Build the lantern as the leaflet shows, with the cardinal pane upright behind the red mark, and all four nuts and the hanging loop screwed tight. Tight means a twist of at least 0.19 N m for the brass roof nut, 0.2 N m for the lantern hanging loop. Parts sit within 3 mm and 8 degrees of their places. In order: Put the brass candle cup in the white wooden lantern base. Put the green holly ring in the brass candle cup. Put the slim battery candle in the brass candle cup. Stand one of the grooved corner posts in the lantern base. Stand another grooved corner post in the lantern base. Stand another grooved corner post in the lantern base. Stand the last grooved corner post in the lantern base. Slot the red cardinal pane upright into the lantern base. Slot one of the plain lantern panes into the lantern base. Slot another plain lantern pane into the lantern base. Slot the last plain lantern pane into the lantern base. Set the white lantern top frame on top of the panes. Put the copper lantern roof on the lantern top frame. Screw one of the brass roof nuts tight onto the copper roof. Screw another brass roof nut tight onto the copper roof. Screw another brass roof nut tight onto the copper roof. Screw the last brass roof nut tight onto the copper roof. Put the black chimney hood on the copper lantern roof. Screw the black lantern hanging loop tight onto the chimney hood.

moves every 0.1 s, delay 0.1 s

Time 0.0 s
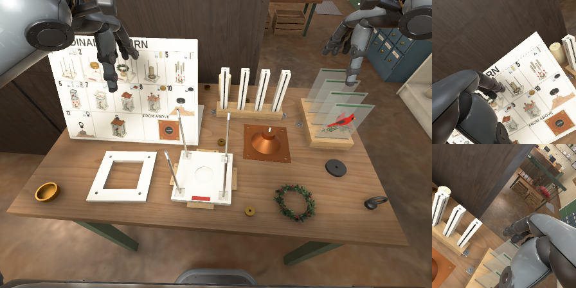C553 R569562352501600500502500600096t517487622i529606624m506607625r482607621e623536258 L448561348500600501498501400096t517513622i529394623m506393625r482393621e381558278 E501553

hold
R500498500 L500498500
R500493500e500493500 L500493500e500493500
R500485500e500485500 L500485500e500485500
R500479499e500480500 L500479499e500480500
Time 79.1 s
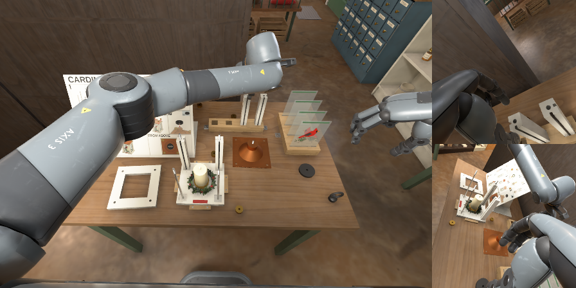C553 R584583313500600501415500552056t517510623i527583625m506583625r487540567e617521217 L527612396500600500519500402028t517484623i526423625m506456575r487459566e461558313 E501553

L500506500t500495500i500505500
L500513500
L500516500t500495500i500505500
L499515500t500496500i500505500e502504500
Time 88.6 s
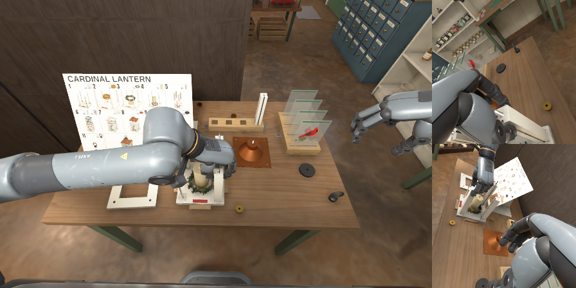C553 R584583313500600501415500552056t517510623i527583625m506583625r487540567e617522217 L501619316499600503404500474009t517472623i525439624m506455563r486458557e391578284 E501553

L500501500500507500500
L500501500500507500500
L500500500500506501500
L499501500500504500500
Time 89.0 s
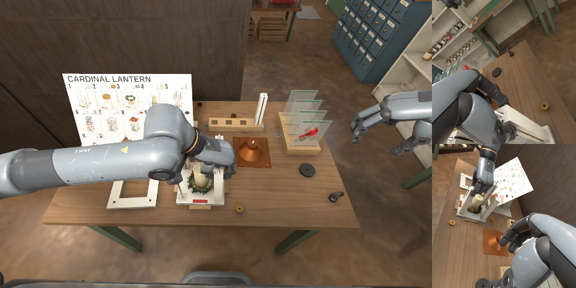C553 R584583313500600501415500552056t517510623i527583625m506583625r487540567e617521217 L501619316499600503401499483009t517472623i525439624m506455563r486458557e392576286 E501553

L500500500500501500500
L500500500500497500500
L500500500500495500500
L499501500500496500500
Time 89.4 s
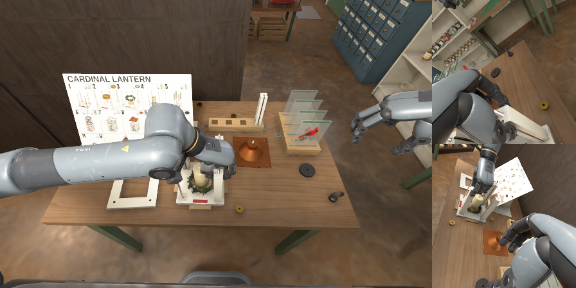C553 R584583313500600501415500552056t517510623i527583625m506583625r487540567e617521217 L501619316499600503402500481009t517472623i525439624m506455563r486458557e392576285 E501553

L499501500500498500500
L500500500500499500500
hold
Lt503480494i498518494
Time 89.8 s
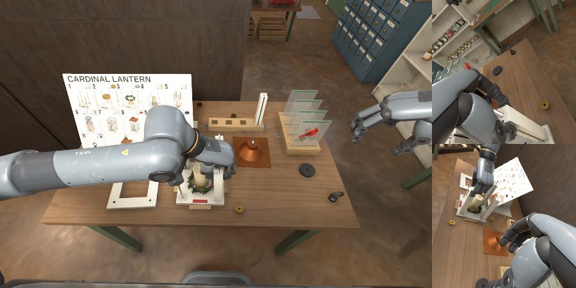C553 R584583313500600501415500552056t517510623i527583625m506583625r487540567e617521217 L501619316499600503402500479009t517472623i525439624m506455563r486458557e391577285 E501553

Lt503484496i499514496
Lt501495499i500505499
L500499500t501501500i500500499
Lt500502500i500499499
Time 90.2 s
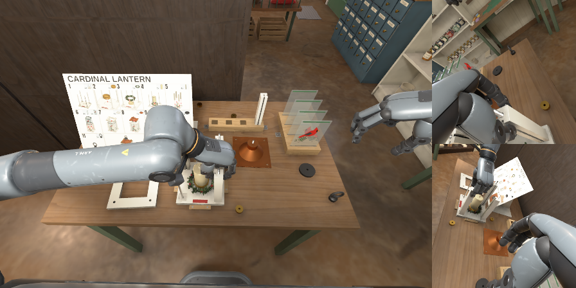C553 R584583313500600501415500552056t517510623i527583625m506583625r487540567e617521217 L501619316499600503402500479010t517473623i525438625m506455563r486458557e391577285 E501553

L500499500t500502500i500498499
L500499500t500502500i500498500
L500498500t501505500i501493500m500500502r500501502
L500495500t501506500i501492500m500501506r500501505
